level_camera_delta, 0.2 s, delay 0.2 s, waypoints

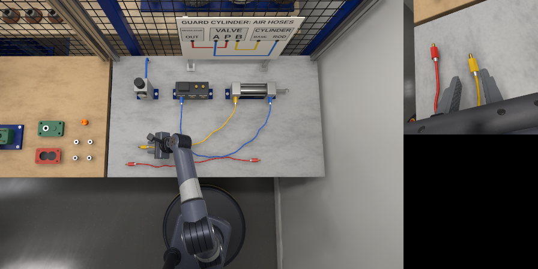R -233 1071 86, -67 74 -1, 0 2 100, 33. Base. Camera 1125, 0 99 13, 100 0 0

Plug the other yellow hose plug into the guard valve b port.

R469533505500501501500 B501500500
